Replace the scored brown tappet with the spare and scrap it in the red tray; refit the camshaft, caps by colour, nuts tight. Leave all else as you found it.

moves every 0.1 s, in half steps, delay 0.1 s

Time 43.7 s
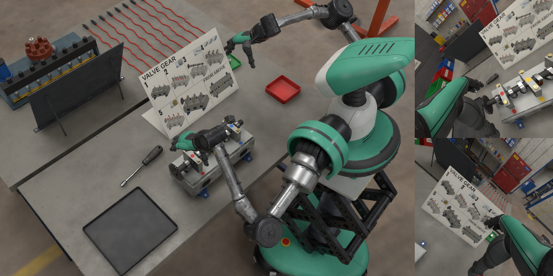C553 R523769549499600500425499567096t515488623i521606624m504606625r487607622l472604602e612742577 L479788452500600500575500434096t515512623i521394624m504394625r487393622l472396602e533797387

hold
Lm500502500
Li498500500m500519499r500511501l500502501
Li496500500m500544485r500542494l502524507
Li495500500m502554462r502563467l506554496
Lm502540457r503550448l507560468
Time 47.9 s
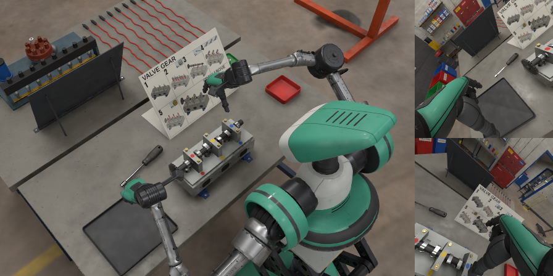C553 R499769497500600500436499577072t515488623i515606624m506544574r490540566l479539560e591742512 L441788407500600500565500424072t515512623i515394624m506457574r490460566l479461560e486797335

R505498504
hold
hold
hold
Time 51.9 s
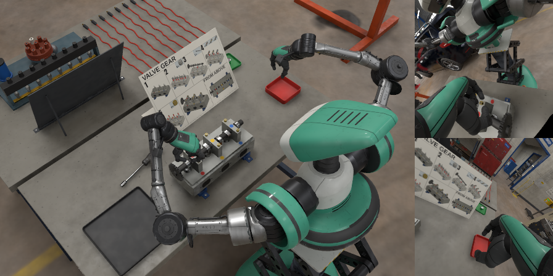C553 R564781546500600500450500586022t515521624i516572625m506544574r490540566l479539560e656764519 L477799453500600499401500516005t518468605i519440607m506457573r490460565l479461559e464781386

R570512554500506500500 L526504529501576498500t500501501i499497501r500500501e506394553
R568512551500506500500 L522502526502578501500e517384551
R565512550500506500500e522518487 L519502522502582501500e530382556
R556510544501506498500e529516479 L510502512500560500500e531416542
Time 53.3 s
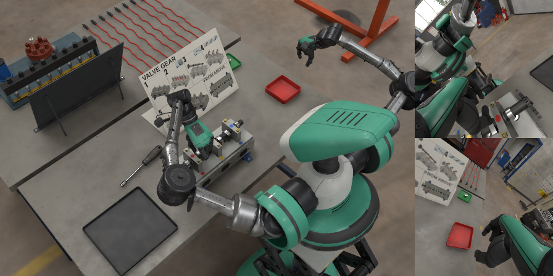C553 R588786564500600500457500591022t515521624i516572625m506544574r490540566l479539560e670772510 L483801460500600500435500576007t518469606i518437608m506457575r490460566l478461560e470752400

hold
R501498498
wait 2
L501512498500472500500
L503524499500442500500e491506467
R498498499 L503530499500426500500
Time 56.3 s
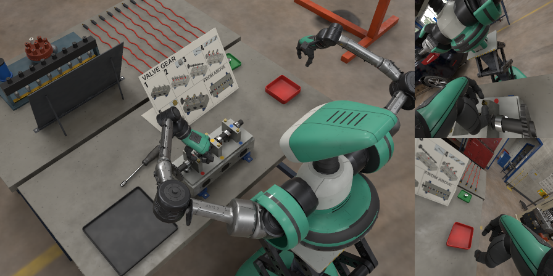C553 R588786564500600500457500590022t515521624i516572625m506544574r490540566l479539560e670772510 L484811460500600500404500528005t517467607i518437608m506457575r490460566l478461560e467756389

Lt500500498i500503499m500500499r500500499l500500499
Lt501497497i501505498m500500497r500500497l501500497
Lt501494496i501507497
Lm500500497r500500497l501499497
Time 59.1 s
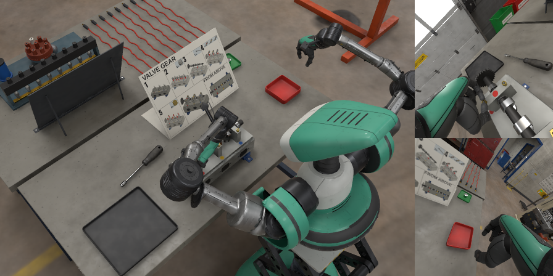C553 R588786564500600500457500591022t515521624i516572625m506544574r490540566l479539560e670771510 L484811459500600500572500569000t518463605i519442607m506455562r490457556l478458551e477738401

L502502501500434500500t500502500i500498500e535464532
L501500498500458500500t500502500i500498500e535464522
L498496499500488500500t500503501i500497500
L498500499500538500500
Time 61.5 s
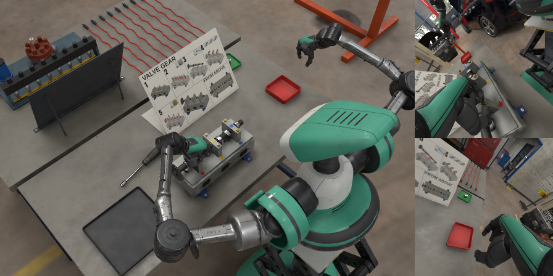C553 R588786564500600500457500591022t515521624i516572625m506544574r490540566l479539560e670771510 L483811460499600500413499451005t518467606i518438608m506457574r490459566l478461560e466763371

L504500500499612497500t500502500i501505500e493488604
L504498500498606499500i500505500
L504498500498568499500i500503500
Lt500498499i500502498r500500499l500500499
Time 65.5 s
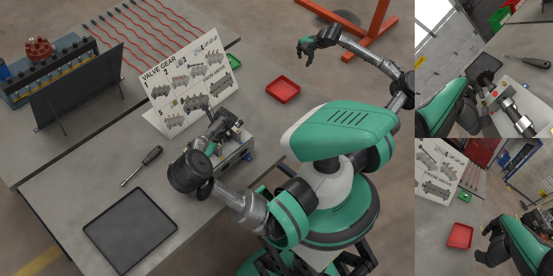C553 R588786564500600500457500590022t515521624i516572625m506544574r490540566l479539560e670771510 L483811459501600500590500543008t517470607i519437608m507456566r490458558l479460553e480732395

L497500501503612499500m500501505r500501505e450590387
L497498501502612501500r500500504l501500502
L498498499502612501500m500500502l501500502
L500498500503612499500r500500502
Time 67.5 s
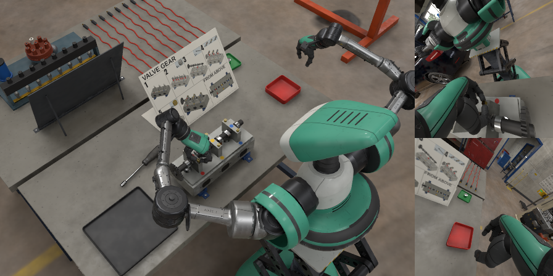C553 R588786565500600500457500590022t515521624i516572625m506544574r490540566l479539560e670771510 L484811460500600501404500530003t518468606i519444608m507456574r490460566l479461559e466761389

Lt500493497i501506496
L500498500500494500500i501506497m500500497r500500497l501499497
L500498500500458500500t500493497i501507497m500500497r500500497l501500497e497498467
L498498499500414500500t501493497m500500497r500500497l500500498
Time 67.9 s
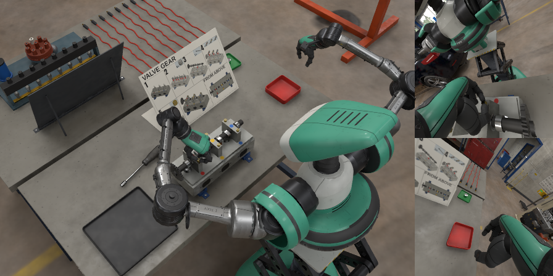C553 R588786564500600500457500591022t515521624i516572625m506544574r490540566l479539560e670771510 L484811460500600500403500526000t518465606i519445607m507456570r490460563l479461556e465761386

L496500499500392500500m500500497r500500497l500500498e506508404
L496500499500388500500m500500497r500500497l500500498
L497500497500388500500
L497500497500388500500m500500497r500499498l500499498e522518406
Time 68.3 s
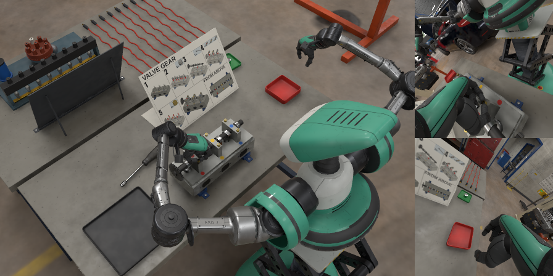C553 R588786564500600500457500591022t515521624i516572625m506544574r490540566l479539560e670771510 L483811460500600499413499450000t517465606i519444608m507456566r490460559l479461553e467764366

L500500496500390500500
L500500496500394500500
L501500496500398500500i502508496m500499498r499499499l500499499
L501500496500400500500
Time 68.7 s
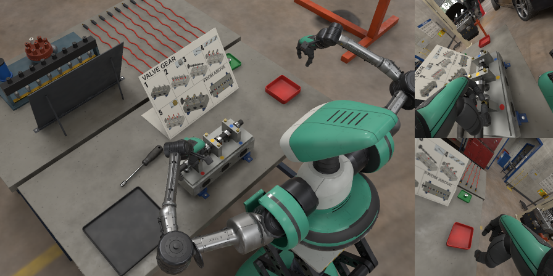C553 R588786564500600500457500590022t515521624i516572625m506544574r490540566l479539560e670771510 L482811460500600499475499403000t517465606i519444608m507456564r490459558l479460552e471767353

L502500494499400502500e504490495
L504500495499400502500r500499499l500499500
L506500496499396502500
L506500496497392501500e483440579
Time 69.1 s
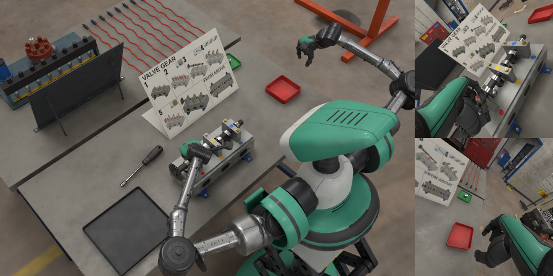C553 R588786564500600500457500590022t515521624i516572625m506544574r490540566l479539560e670771510 L482810459501600500547500412000t517465606i520444608m507455562r490458556l478458551e470763356

L505500498497388503500
L505500498497386503500e494426619
L505500498497386503500
L504500500497386503500e508456621
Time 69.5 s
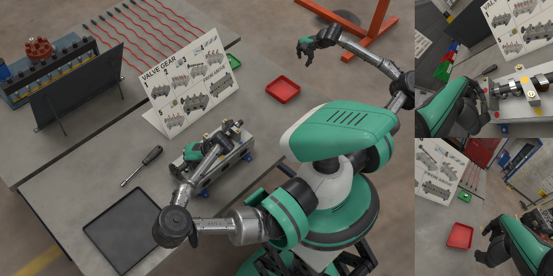C553 R588786564500600500457500591022t515521624i516572625m506544574r490540566l479539560e670771510 L482810459501600501594499465000t517465606i520444608m507455562r490458556l478458551e469752372

L506502500497386501500e523454611
L506502500497388501500e536446597
L506500502497392501500t501496498i500505497e541448579
L504500501497404501500t500499500i500501500e539458562
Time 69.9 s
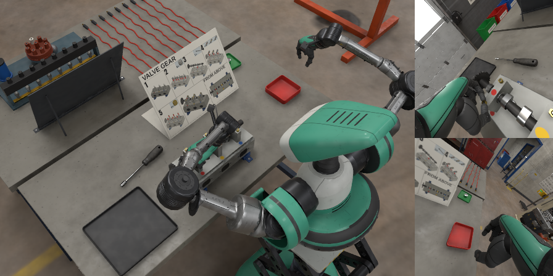C553 R588786564500600500457500590022t515521624i516572625m506544574r490540566l479539560e670771510 L483811458500600501584499555000t518465605i520444608m507455562r490458556l478458551e475739398

L504500501498418499500t500501500i500499500e530474545
L504500501498432499500t500502500i500499500e538464536
L500500500498462499500t500503501i500498500
L500498500500502500500t500503501i500497500e516482504
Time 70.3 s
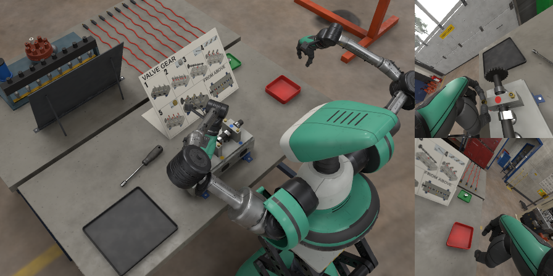C553 R588786564500600500457500591022t515521624i516572625m506544574r490540566l479539560e670771510 L484811459500600500545500589002t517466606i520443608m507455562r490458556l478458551e481734405

L499500497501554498500t500503500i500496500e503486480
L497498497500594500500t500501500i499495500m500501502r500501502l500501501
L496498499500610500500m500501504r500500503l501502502
L498498499500614500500m500502507r500501503l500501502e469520424
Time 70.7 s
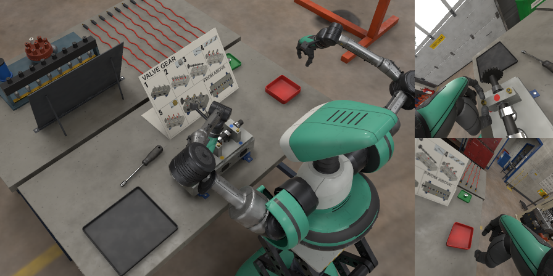C553 R588786564500600500457500590022t515521624i516572625m506544574r490540566l479539560e670771510 L483811459500600500578500563008t517469606i519437608m507456564r490458557l478459552e481731398

L498498499503614499500i499500500m500501507r500503504l501501505e457544405
L497500501503614499500m499500506r500501505e449572391
L497500501502614501500m499499504e454596384
L497500501502612501500r500499503l500500502
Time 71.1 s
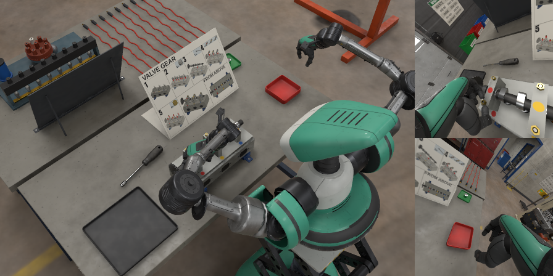C553 R588786564500600500457500590022t515521624i516572625m506544574r490540566l479539560e670771510 L483810459501600499599499484007t517469606i518437608m506457572r490460563l479460557e471745376

L497500501503612499500m500500502r500500502l500500502
L499498502503612499500r500500502
L499498502503606499500
L497500501503600499500l500501501
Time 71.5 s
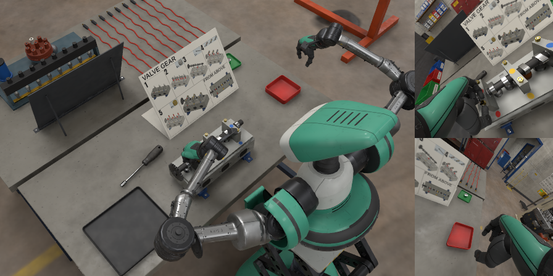C553 R588786564500600500457500590022t515521624i516572625m506544574r490540566l479539560e670771510 L483810459500600499555499417007t517469606i518437608m506457574r490460565l478460559e471762355

L497500503504598500500
L499500504503598499500
L499500502501598496500
L499498502501598496500
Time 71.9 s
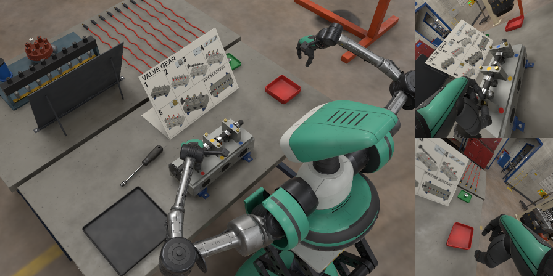C553 R588786564500600500457500591022t515521624i516572625m506544574r490540566l479539560e670771510 L482811460499600499485499401007t517469606i518437608m506457574r490460566l478461560e471766353

L501500503503600497500
L501500503501606498500
L504500501501610498500t500496500i500505500
L504500501501612498500t500495500
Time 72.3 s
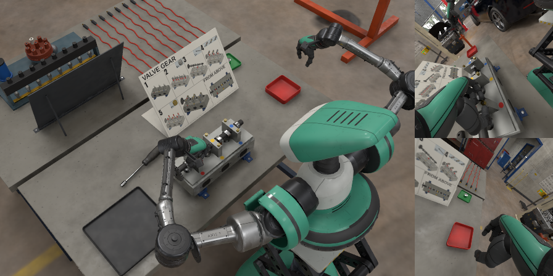C553 R588786564500600500457500591022t515521624i516572625m506544574r490540566l479539560e670771510 L482811460499600500421499439007t517469606i518437608m506457574r490460566l478461560e467763367

L504500501499614497500i500506499e487488604
L504498500498614499500t500502500i501506500
L504498500498596499500i501506500e501488584
L502500501498552499500t500501499i500501499
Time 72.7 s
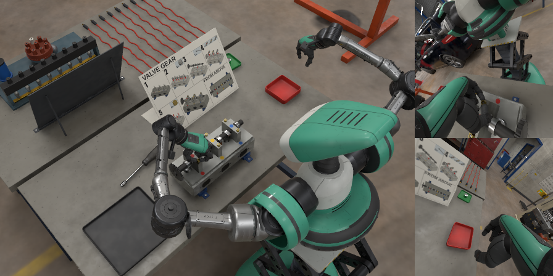C553 R588786564500600500457500591022t515521624i516572625m506544574r490540566l479539560e670771510 L483811460500600501401500517002t517467607i519444609m506457574r490460566l478461560e465761387

L500500500t500497498i500502497m500500499r500500499l501500499
L499500497t501493497i501505496m500500497r500500497l501500497
Lt501493497i501506496
Lt501493497i501507496m500500497r500500497l501500497
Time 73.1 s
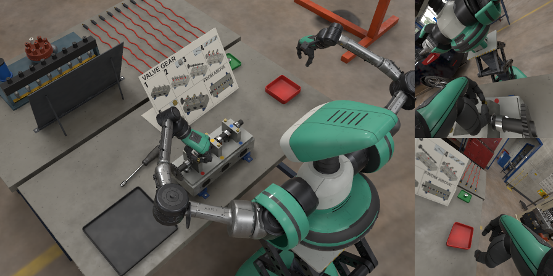C553 R588786564500600500457500590022t515521624i516572625m506544574r490540566l479539560e670771510 L484811460500600500405500530000t517466606i519444607m506457572r490460564l479461558e466761389

L500498500500498500500m500500497r500500497l501499497
L500500500500464500500m500500497
L498500499499418502500i502508496m500500497r500500497l500500498e496506430
L496498499499394502500m500500497l500500498
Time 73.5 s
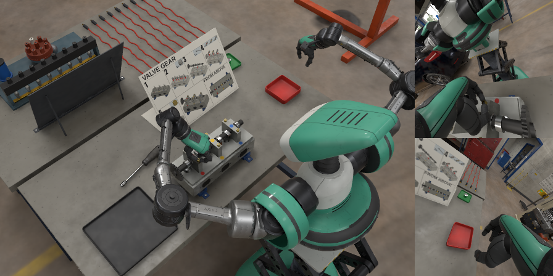C553 R588786565500600500457500590022t515521624i516572625m506544574r490540566l479539560e670771510 L483811460500600500401500512000t518465606i519445607m506456569r490460561l479460554e465762382

Re501500498 L497498497500388500500t501493497m500500497r500499497l500500498e511508397
L497500497501386498500
L498500495500386500500i500508496m500500497l500499499
L498498495502390501500m500499498r500499499
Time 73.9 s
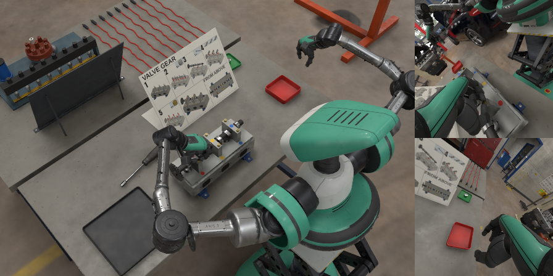C553 R588786564500600500457500591022t515521624i516572625m506544574r490540566l479539560e670771510 L483811460500600499418499443000t517465606i520445608m506456565r490459558l479460552e467763367

L500498496502394501500
L500500496500398500500
L501500496500400500500m500499499r499499499l500499499
L502500494499400502500e507490494
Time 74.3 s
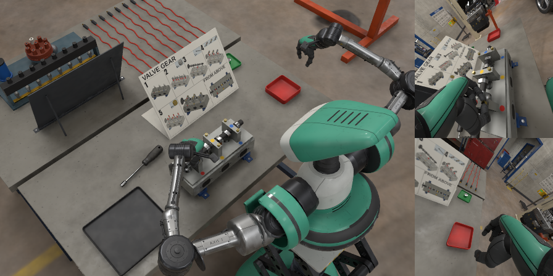C553 R588786564500600500457500590022t515521624i516572625m506544574r490540566l479539560e670771510 L482811460501600499492499400000t517465606i519444608m506455563r490458557l479459552e472768352

L504500495499400502500
L504500495499396502500
L503500497499392502500
L505500498497388501500e485428603
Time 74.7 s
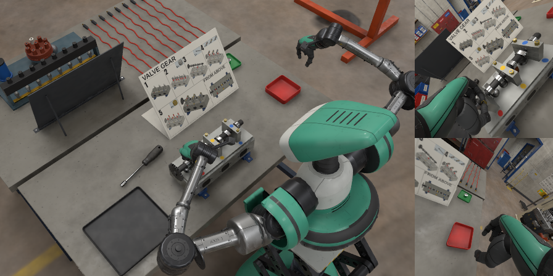C553 R588786564500600500457500590022t515521624i516572625m506544574r490540566l479539560e670771510 L482810459501600500562499422000t517465606i519444608m506455563r490458556l478458551e470761360

L505500498497386501500
L505500498497386503500e502434625
L505500498497386503500
L506500500497388501500e523454611
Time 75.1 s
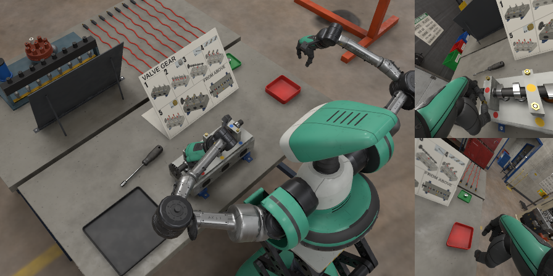C553 R588786564500600500457500590022t515521624i516572625m506544574r490540566l479539560e670771510 L482810459501600501600499494000t518465606i519444608m506455562r490458556l478458551e470748384

L506500500497388501500e536444597
L506500500497390501500t501496498i501506497e542446582
L506500502497402501500t500499499i500502499e538458563
L504500501497416501500t500501500i500499500e530472545
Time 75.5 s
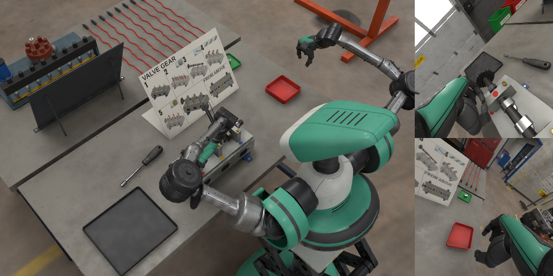C553 R588786564500600500457500590022t515521624i516572625m506544574r490540566l479539560e670771510 L483811458500600501573499568001t518465606i519444608m506455562r490458556l478458551e477738401

L502500501498430499500t500502500i500498500e538464536
L502500501500460500500t500503501i500498500e532468523
L499496502500496500500t500503500i500498500
L498498499500548500500t500503500i499496500
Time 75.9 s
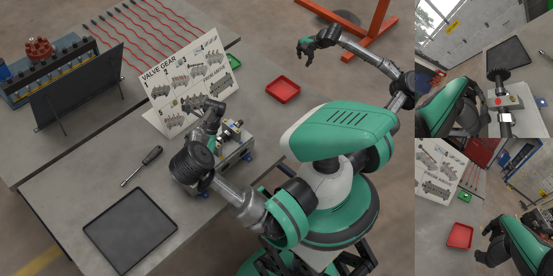C553 R588786565500600500457500591022t515521624i516572625m506544574r490540566l479539560e670771510 L484811459500600500541500591004t518468606i518442608m506455562r490458556l478458551e483732406

L497500497501592498500t500501500i499496500e496488460
L497498497501610498500i499496500m500501504r500501502l500501501
L499498497500614500500m500501506r500502506l501502505e471516423
L498498499502614501500m500500506l500501504e456542407
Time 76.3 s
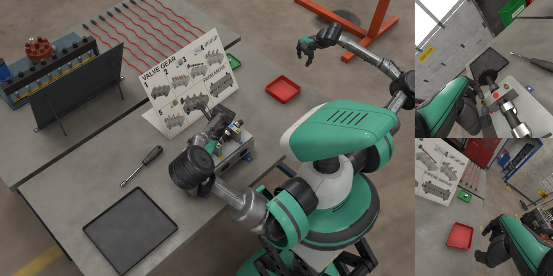C553 R588786564500600500457500590022t515521624i516572625m506544574r490540566l479539560e670771510 L483811459501600500583499556008t517469606i518437608m506455563r490458557l478459551e481731398

L497500501503614499500m500500506l500501503e450570394
L497498501503612499500m500501505r500500502l500500502e454592384
L498500499502612501500m500500502r500500502
L497498501502612501500m500500502r500500502l501500502
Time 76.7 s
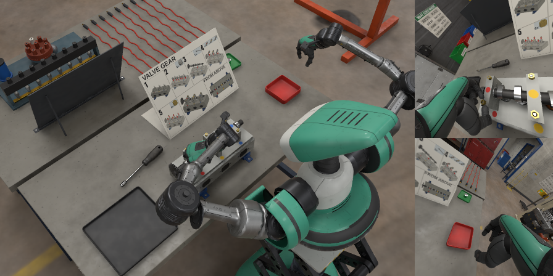C553 R588786564500600500457500590022t515521624i516572625m506544574r490540566l479539560e670771510 L483810459501600499594499466008t518469606i518436608m506456572r490460563l478460556e470749370

L499500502503612499500m500500502r500500502
L497500501503606499500r500500502l500500502
L497500501503600499500r500500502l500500502
L499500504503598497500
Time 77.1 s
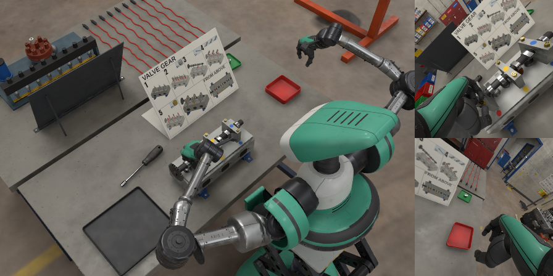C553 R588786564500600500457500590022t515521624i516572625m506544574r490540566l479539560e670771510 L482810459499600499540499409008t518469606i518436608m506456574r490460565l478460558e472764353

L499500504503598497500
L499500504503598497500
L499500502501600496500
L501500503501602498500
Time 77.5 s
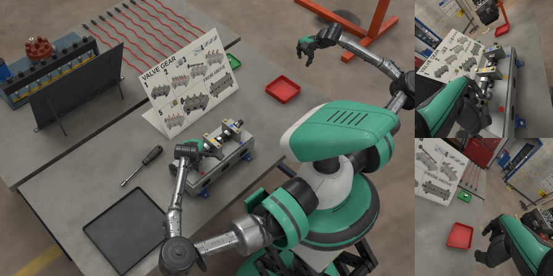C553 R588786564500600500457500591022t515521624i516572625m506544574r490540566l479539560e670771510 L482811460499600499469499405008t518469606i518436608m506456574r490460566l478460559e470765355

L501498503501608498500
L504498501499612497500t500496500i501505499
L504500501499612497500t500495500
L504500501499612497500i501505500e487488604
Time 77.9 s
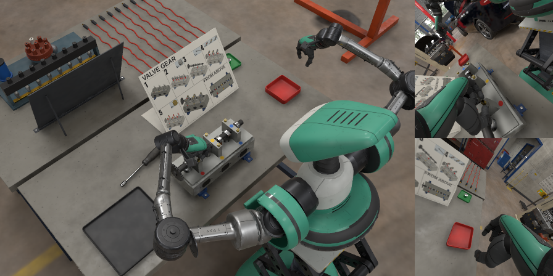C553 R588786564500600500457500591022t515521624i516572625m506544574r490540566l479539560e670771510 L483810460499600500410499456005t518467606i518439608m506456574r490460566l478460559e466763372

L504500500499614497500t500502500i500505500
L506498500499596497500t500504500i500505500e499488587
L504500501498552499500i501505500
L500498500498516499500t500498499i500502498r500500499
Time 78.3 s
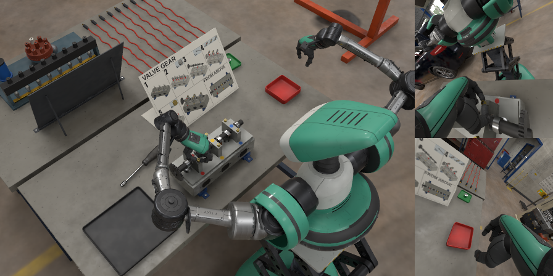C553 R588786565500600500457500591022t515521624i516572625m506544574r490540566l479539560e670771510 L484811460500600501404500528003t518468606i518444608m506456574r490460566l478460559e466761389

L499498497498502499500t501494498i501503497m500500497r500500497l501500498
Lt501492497i501506496
L500500500498482499500t501494498i501505497m500500497r500500497l501500497
L500500500500440500500t500496499i501504498m500500497r500500497
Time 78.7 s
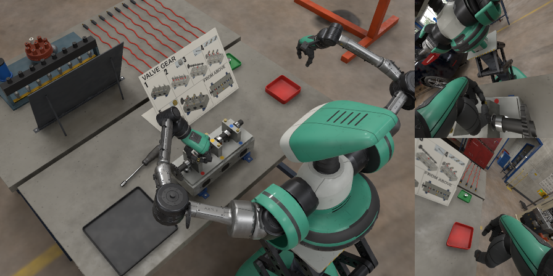C553 R588786564500600500457500591022t515521624i516572625m506544574r490540566l479539560e670771510 L484811460500600500404500529000t518466606i519445607m506456571r490460564l479460558e466761388

L498500499499404502500t500498499i501503499m500500497l500500498e502508415
L496498499500390500500t500497499i500504499m500500497r500500497l500500498
L497498497500386500500t501496498i500505498m500500497l500499498
L497500497500386500500t501495498i501506497m500500497r500499497l501499498e521516399
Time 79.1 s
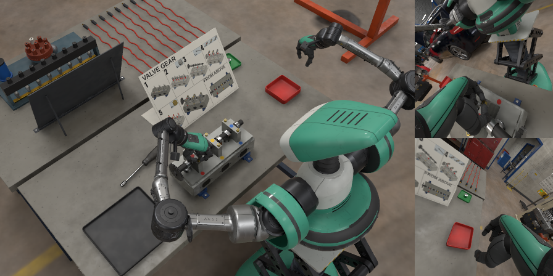C553 R588786564500600500457500590022t515521624i516572625m506544574r490540566l479539560e670771510 L483810460500600499408500462000t517466606i519444608m507456568r490460560l479460555e466763369

L497500497500388500500i501507496m500500497l500499498
L499500497502392501500t501494497m500500497r500499498l500499498
L500500496502396501500i502508496m500499498r500499498l500499498
L500498496502400501500
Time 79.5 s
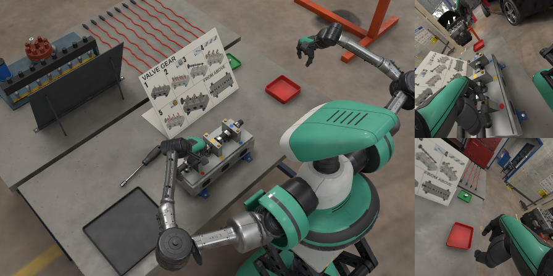C553 R588786564500600500457500591022t515521624i516572625m506544574r490540566l479539560e670771510 L482810460500600499456499410000t517465606i519444608m507456564r490459558l478459553e470766356

L501500496500400500500m500499499r500499499
L504500495500400500500i501508495r500499499e502482507
L504500495499398502500
L503498497499394502500t502493498i500508496r499499499
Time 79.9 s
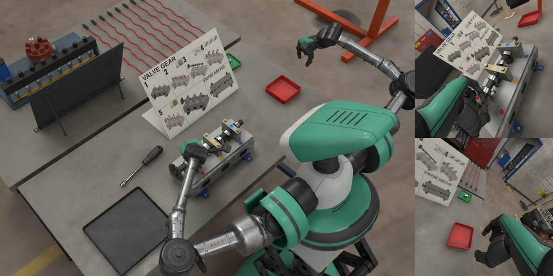C553 R588786564500600500457500590022t515521624i516572625m506544574r490540566l479539560e670771510 L482810459501600500537500407000t517464605i520445608m507455563r490458556l478458551e471764354

L503498497497390501500
L503498497497388503500e488426611
L503498497497386503500
L505498498497386503500e507442624
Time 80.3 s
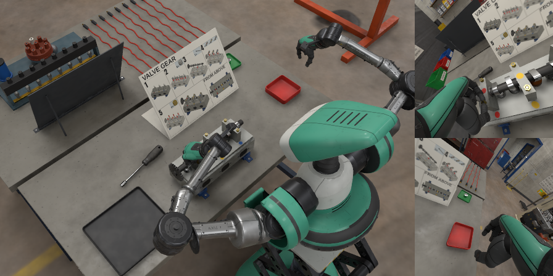C553 R588786564500600500457500591022t515521624i516572625m506544574r490540566l479539560e670771510 L482810459502600500588499453000t517464606i519444608m507455563r490457556l478458551e469755368

L504500500497386503500e514452616
L504500500497386503500e528450607
L504500500497386501500e539446589
L504500500497396501500t501497499i501504498e540454570
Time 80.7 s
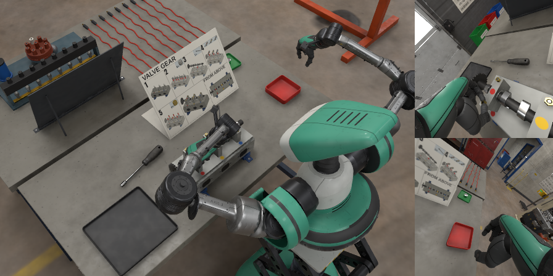C553 R588786564500600500457500590022t515521624i516572625m506544574r490540566l479539560e670771510 L483810459500600501590499544000t517464606i519445608m507455563r490457556l478458551e474741396

L504498501497412501500t500501500i500500501e536464552
L504500501498422499500i500499500e534468540
L502500501500444500500t500502500i500498500e534466528
L500498500500476500500t500503501i500498499
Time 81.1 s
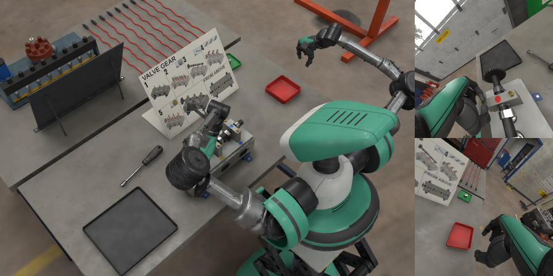C553 R588786564500600500457500591022t515521624i516572625m506544574r490540566l479539560e670771510 L484811459500600500545500589002t517466606i518443609m507455563r490457556l478458551e482733405

L500498500500524500500t500504500i499497499
L499500497500574500500t500504500i499494499m500501505r500502503l500500502e500488472
L497498497500604500500t500501500i499495500m500502507r500502506l500501503
L497498497500612500500i500498500m500502508r500501505l501503504
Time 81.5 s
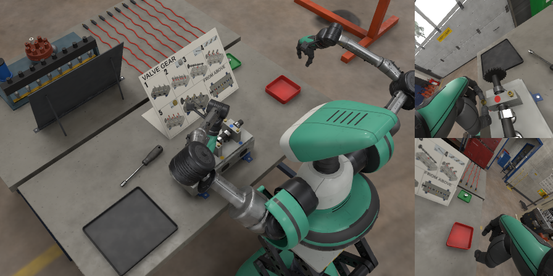C553 R588786565500600500457500590022t515521624i516572625m506544574r490540566l479539560e670771510 L484811459500600500562500579007t517470606i518439608m507455564r490458556l478458552e482731403

L498498499501614498500m500500506r500500503l501502505e464526414
L497498501501614498500m500499504r500500502l500500503e450558400
L497500501502612501500r500500502l500500503e446586388
L496500500502612501500m500500502r500500502
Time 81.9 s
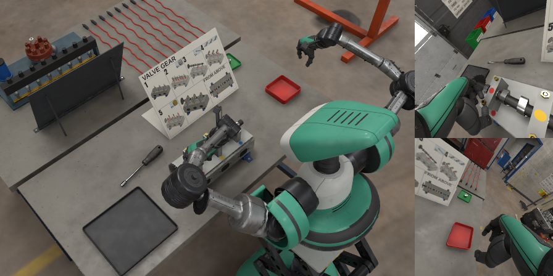C553 R588786564500600500457500590022t515521624i516572625m506544574r490540566l479539560e670771510 L483810459501600499600499496008t517469607i518437608m507456573r490459562l478460557e473742380

L497500501503612499500r500500502
L500498500503612499500r500500502l501500501
L500498500503610499500
L497500501503604499500r500500502
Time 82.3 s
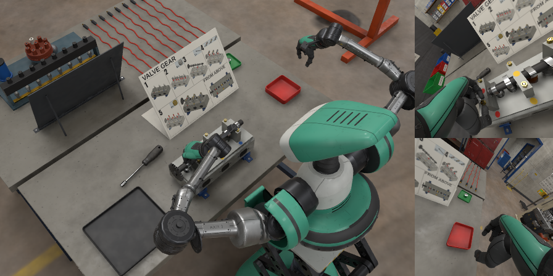C553 R588786564500600500457500590022t515521624i516572625m506544574r490540566l479539560e670771510 L483810459500600499572499431007t517469607i518437608m507457574r490459565l478461559e470755362

L497500503504598500500
L499500504503598497500
L499500504501598496500
L499498504501598496500
